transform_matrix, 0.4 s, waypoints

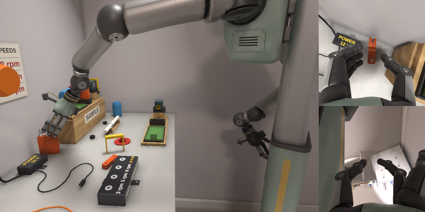R -41 -222 717, -61 -17 -78, 10 -98 14, 25, tips 0 -22 145, 23 102 129, 0 21 146, -23 101 131. L 716 472 931, 38 42 -82, 75 -67 0, 42, tips 0 31 145, 23 -29 147, 0 -29 147, -23 -29 147. Base. Camera -83 851 1241, 54 -80 -27, -83 -56 -1
right matrix: 0.789 0.104 -0.606 -0.041 -0.003 -0.985 -0.173 -0.222 -0.615 0.138 -0.777 0.717; gripper: 0.025; thumb: 0.000 -0.022 0.145; index: 0.023 0.102 0.129; middle: 0.000 0.021 0.146; ring: -0.023 0.101 0.131
left matrix: 0.550 0.746 0.376 0.716 0.614 -0.666 0.423 0.472 0.566 -0.001 -0.824 0.931; gripper: 0.042; thumb: 0.000 0.031 0.145; index: 0.023 -0.029 0.147; middle: 0.000 -0.029 0.147; ring: -0.023 -0.029 0.147
base: 0.000 0.000 0.000

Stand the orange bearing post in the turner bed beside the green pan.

right matrix: 0.789 0.104 -0.606 -0.041 -0.002 -0.985 -0.171 -0.222 -0.615 0.136 -0.777 0.717; index: 0.023 0.102 0.130; ring: -0.023 0.103 0.128
left matrix: 0.547 0.746 0.380 0.727 0.614 -0.666 0.424 0.483 0.569 0.002 -0.822 0.887
